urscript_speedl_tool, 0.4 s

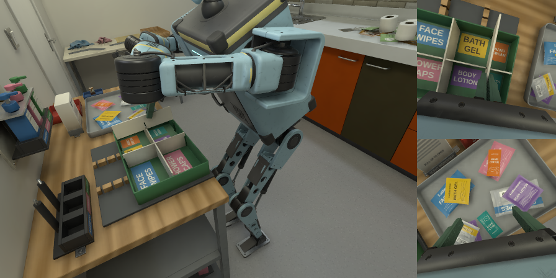R -440 418 1059, -42 91 -4, -8 1 100, 110. L -262 405 739, -35 92 -19, -47 -1 88, 3. Base. Camera 1352, -5 59 81, 100 9 0

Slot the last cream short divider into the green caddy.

speedl(in_tool([0.000, 0.000, 0.000, 0.00, 0.00, 0.00]), a=5) # right
rq_move(0) # right
speedl(in_tool([-0.006, -0.002, 0.017, 0.00, 0.00, 0.00]), a=5) # left
rq_move(254) # left
set_base([0.000, 0.000, 0.000])
